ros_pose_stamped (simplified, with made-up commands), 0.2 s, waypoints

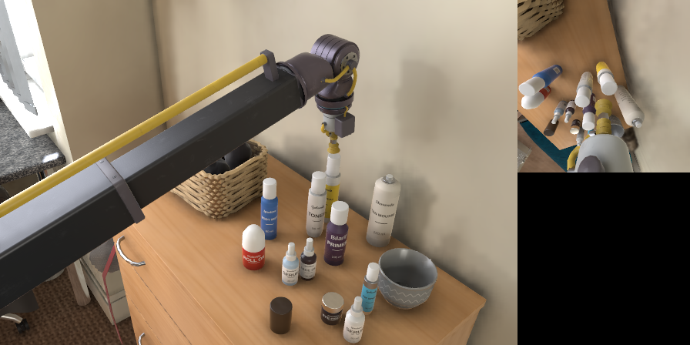R 723 -719 189, 7 -8 -99, 64 -76 11, 40. Camera -77 -673 667, 82 10 -56, 13 -99 0
pose: {position: {x: 0.7229, y: -0.7190, z: 0.1888}, orientation: {x: 0.938, y: 0.342, z: 0.020, w: 0.051}}
gripper: {position: 0.0400}

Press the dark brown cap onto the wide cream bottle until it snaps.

pose: {position: {x: 0.6834, y: -0.7079, z: 0.2051}, orientation: {x: 0.931, y: 0.339, z: 0.050, w: 0.128}}
